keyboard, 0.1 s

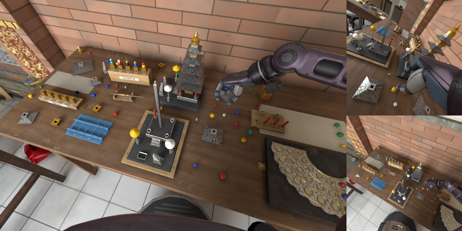R 165 395 328, -13 98 -16, -85 -3 53, 11, tips 13 23 105, 13 56 106, 5 36 62, -8 34 55, -18 33 50. Base. Head 7 56. Camera 1320, 0 83 56, 100 0 0

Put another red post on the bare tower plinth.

> d23 f1 s1 e2
